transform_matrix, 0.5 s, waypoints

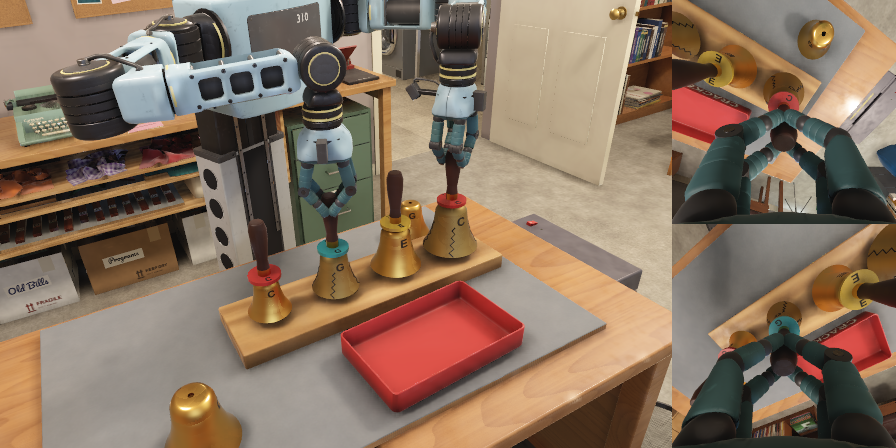R 421 -222 218, 0 0 -100, 78 63 0, 0, tips 19 -7 130, 19 7 130, -19 7 130, -19 -6 131. L 507 12 235, 0 0 -100, -14 99 0, 0, tips 19 7 130, 19 -7 130, -19 -7 130, -19 6 130. Base. Camera 946 -747 599, -61 62 -49, 74 67 -6
right matrix: -0.629 0.777 -0.005 0.421 0.777 0.629 0.001 -0.222 0.003 -0.003 -1.000 0.218; gripper: 0.000; thumb: 0.019 -0.007 0.130; index: 0.019 0.007 0.130; middle: -0.019 0.007 0.130; ring: -0.019 -0.006 0.131
left matrix: -0.989 -0.145 0.000 0.507 -0.145 0.989 0.001 0.012 0.000 0.001 -1.000 0.235; gripper: 0.000; thumb: 0.019 0.007 0.130; index: 0.019 -0.007 0.130; middle: -0.019 -0.007 0.130; ring: -0.019 0.006 0.130
base: 0.000 0.000 0.000

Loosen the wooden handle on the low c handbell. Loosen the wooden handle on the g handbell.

right matrix: 0.461 0.887 -0.003 0.421 0.887 -0.461 -0.001 -0.222 -0.002 -0.003 -1.000 0.219; gripper: 0.018; thumb: 0.019 -0.017 0.131; index: 0.019 0.017 0.131; middle: -0.019 0.017 0.131; ring: -0.019 -0.017 0.131
left matrix: -0.526 0.850 -0.001 0.506 0.850 0.526 0.002 0.012 0.002 0.000 -1.000 0.235; gripper: 0.018; thumb: 0.018 0.017 0.132; index: 0.019 -0.017 0.132; middle: -0.019 -0.018 0.131; ring: -0.019 0.017 0.131
